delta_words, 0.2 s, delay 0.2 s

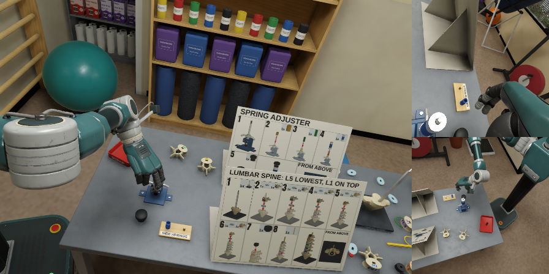R -60 683 528, -1 100 0, 73 1 -68, 48, tips 15 15 124, 24 78 125, 6 78 125, -10 41 62, -22 39 57. Base. Camera 846, 11 67 73, 99 -16 0

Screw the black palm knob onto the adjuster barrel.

R left 12 down 71 near 30 tipaway 1 ccw 18 tipright 1 open 1t500500500i500500500m500500500r500500503l500500503 B500500500
